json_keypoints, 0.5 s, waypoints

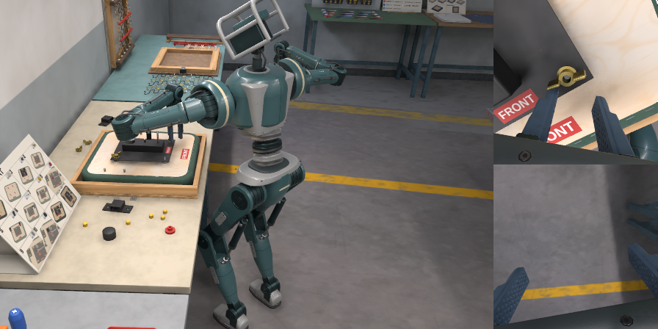R 293 -455 186, 0 0 -100, 71 70 0, 110. L 308 188 110, 0 0 -100, 0 -100 0, 39. Base. Camera -1156 1284 1030, 60 -63 -50, -71 -70 4
{"right": {"points": [293.4, -455.5, 306.0, 247.0, -501.0, 186.0, 339.4, -409.6, 185.9]}, "left": {"points": [308.5, 187.3, 230.0, 308.2, 158.3, 110.0, 308.0, 216.8, 110.1]}, "base": [0.0, 0.0, 0.000]}

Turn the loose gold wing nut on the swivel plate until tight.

{"right": {"points": [293.4, -455.2, 306.0, 246.9, -500.9, 186.1, 339.4, -409.5, 186.0]}, "left": {"points": [354.9, 190.1, 230.1, 358.9, 161.8, 109.9, 350.4, 220.1, 110.3]}}
